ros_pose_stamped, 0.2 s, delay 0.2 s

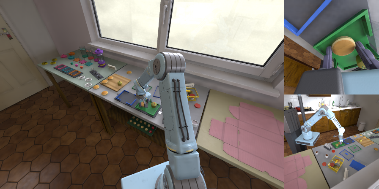R 581 -14 826, -1 1 -100, 27 -96 -1, 54. Base. Head -18 42. Camera 20 159 1461, 71 -23 -67, -31 -95 0
pose: {position: {x: 0.5814, y: -0.0139, z: 0.8256}, orientation: {x: -0.990, y: -0.139, z: 0.005, w: 0.006}}
gripper: {position: 0.0543}
base: {forward: 0.0000, left: 0.0000, turn_left: 0.000}
head: {pan: -0.314, tilt: 0.732}

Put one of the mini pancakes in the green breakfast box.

pose: {position: {x: 0.5815, y: -0.0140, z: 0.8255}, orientation: {x: -0.990, y: -0.138, z: 0.005, w: 0.006}}
gripper: {position: 0.0574}
